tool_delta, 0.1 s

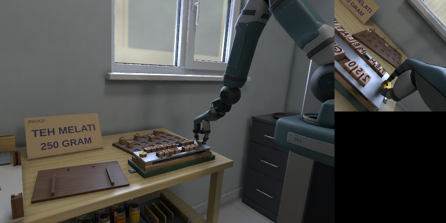R 158 295 884, 0 100 -1, -60 1 80, 12, tips 16 28 125, 15 65 126, 7 44 70. Base. Camera 365, 1 20 98, 100 -5 0

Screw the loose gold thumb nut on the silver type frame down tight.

R500500500500500500507t501495500i499505500m500500500 B500500500
